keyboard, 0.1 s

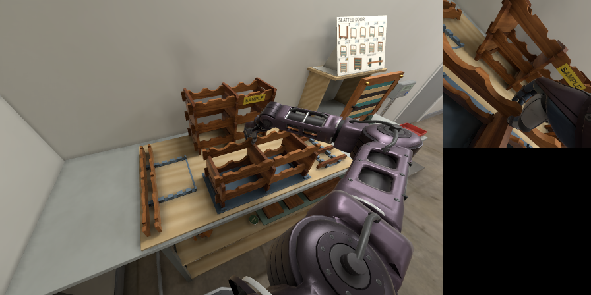R 122 434 527, 6 100 3, -37 0 93, 23, tips 9 22 104, 19 57 105, 4 57 105, -8 36 47, -17 29 50. Base. Head -42 42. Camera 1419, 0 67 74, 100 0 0

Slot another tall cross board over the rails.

> x3 index -1 -1 0
